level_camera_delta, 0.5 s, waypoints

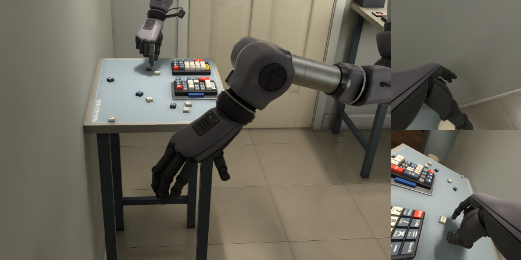R -125 655 1576, 0 100 1, -37 0 -93, 19, tips 15 23 124, 23 70 126, 5 43 74, -11 40 66, -27 37 59. L 12 486 651, 0 100 0, 94 0 35, 96, tips 15 12 123, 26 -105 124, 5 -106 125, -16 -106 122, -40 -102 103. Base. Camera 700, 2 51 86, 100 -4 0

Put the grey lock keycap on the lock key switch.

R482514511500480500499t500500500i500499500m500500500r500500500l500500500 L500500500500500500500 B500500500
